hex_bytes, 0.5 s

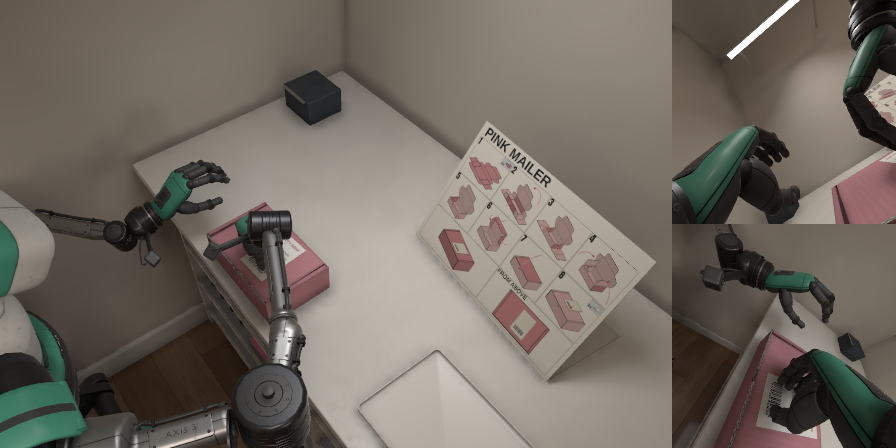R -182 927 739, 4 100 2, -46 0 89, 29, tips 15 25 125, 21 69 126, 4 69 125, -13 69 121, -27 72 109. L -268 882 887, 77 39 51, -32 92 -21, 43, tips 15 -18 124, 21 -75 126, 4 -76 125, -13 -76 122, -27 -78 109. Base. Camera 1820, -2 75 66, 100 2 0

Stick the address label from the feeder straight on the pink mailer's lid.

84E7FC89D800800800B258008008008008008008008008008008008008008008008008008008008008008EB800800800800800800800800800800800800800800800800800800
